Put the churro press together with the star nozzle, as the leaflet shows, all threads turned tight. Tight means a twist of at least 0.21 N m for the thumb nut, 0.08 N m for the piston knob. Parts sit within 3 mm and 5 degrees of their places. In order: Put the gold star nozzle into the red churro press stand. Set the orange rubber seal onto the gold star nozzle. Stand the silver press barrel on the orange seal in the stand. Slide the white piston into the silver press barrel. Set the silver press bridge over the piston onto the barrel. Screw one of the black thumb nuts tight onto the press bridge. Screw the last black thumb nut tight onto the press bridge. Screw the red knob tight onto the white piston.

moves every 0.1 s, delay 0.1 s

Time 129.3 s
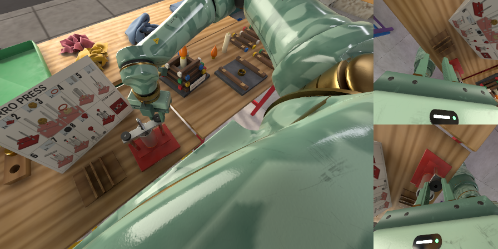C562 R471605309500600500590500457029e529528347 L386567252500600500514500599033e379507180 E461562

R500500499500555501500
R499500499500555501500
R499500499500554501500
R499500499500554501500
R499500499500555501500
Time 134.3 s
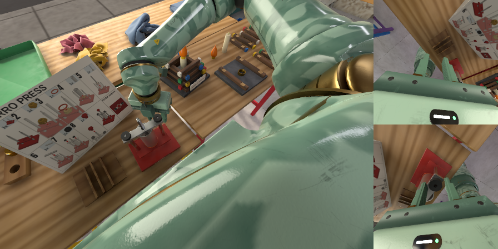C562 R471605309500600500600500505043e528525347 L386567252500600500514500599033e379507180 E461562

R500500500500446500500
R501500500500446499500
R500499500500446499500
R500499499500446500500
R500499500500450500500
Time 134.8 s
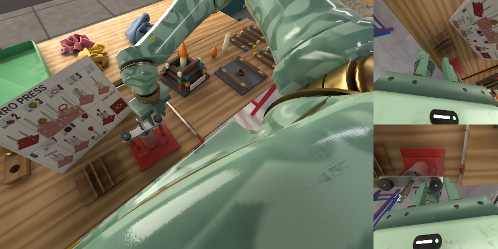C562 R471605309500600500542500591043e526519345 L386567252500600500514500599033e379507180 E461562

R500499500500468500500
hold
hold
R501500500500500500460
R501500500500500500460
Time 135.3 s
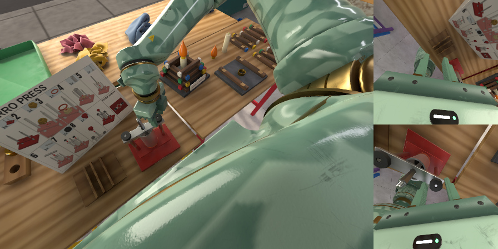C562 R471605309500600500525500597029e525517345 L386567252500600500514500599033e379508180 E461562

R500500499500500500471
hold
R500500499500504500500
R500500499500522500500
R501500499500542500500
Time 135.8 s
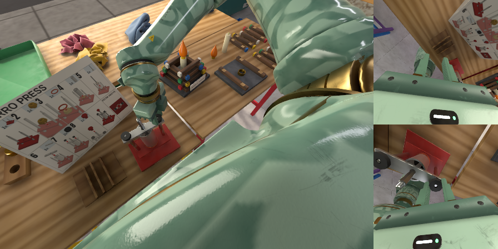C562 R471605309500600500536500593029e525518345 L386567252500600500514500599033e379507180 E461562

R501500499500552500500
R500500499500554500500
R500500499500555500500
R500500499500555500500
R500500499500555500500
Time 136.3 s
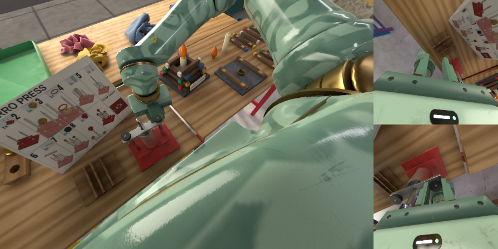C562 R471605309500600500599500514029e527524347 L386567252500600500514500599033e379507180 E461562

R500500499500555501500
R500500499500555501500
R500500499500554501500
R500500499500554501500
R500500499500555501500
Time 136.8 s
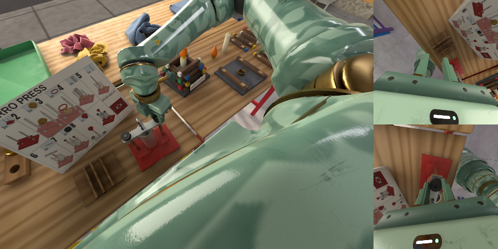C562 R471605309500600500567500426029e529530348 L386567252500600500514500599033e379507180 E461562

R500500499500555501500
R500500499500555501500
R499500499500554501500
R499500499500554501500
R500500499500554501500
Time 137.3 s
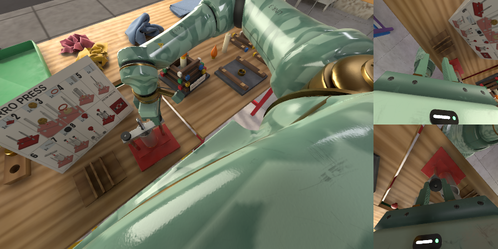C562 R471605309500600500475500403029e531538348 L386567252500600500514500599033e379507180 E461562

R500500500501554501500
R500500500501554501500
R500500500501554501500
R500500500500554500500
R500500500500555500500
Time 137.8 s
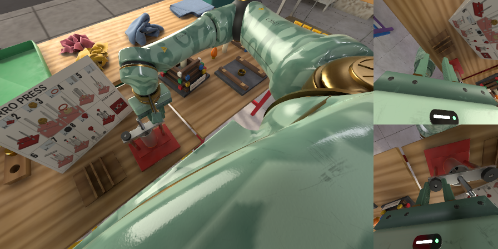C562 R471605309500600500409500458029e533546347 L386567252500600500514500599033e379508180 E461562

R500500500500555501500
R500500500500554501500
R500500500500554501500
R500500500500554501500
R500500500500554501500
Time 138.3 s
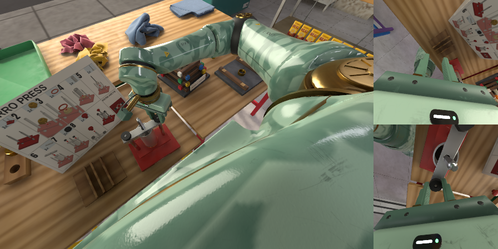C562 R471605309500600500415500553029e534555346 L386567252500600500514500599033e379508180 E461562

R501500500500550501500
R501500500500532500500
R501500500501512500500
hold
hold
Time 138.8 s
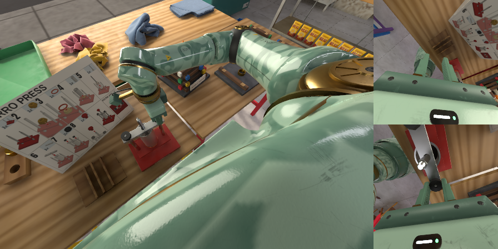C562 R471605309500600499449500586029e534559344 L386567252500600500514500599033e379507180 E461562

R501500500500500500514
hold
hold
hold
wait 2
R500500499501496500500
